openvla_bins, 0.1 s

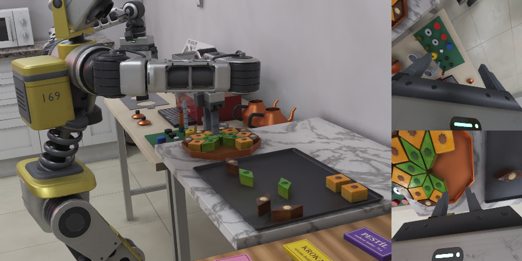R 49 -6 1534, 8 95 30, 36 25 -90, 39. L -194 -207 1797, 7 96 29, -91 -5 41, 110. Base. Camera 528, -7 -95 -29

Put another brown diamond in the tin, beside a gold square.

132 133 110 127 123 127 90 128 128 128 128 128 128 255 128 128 128
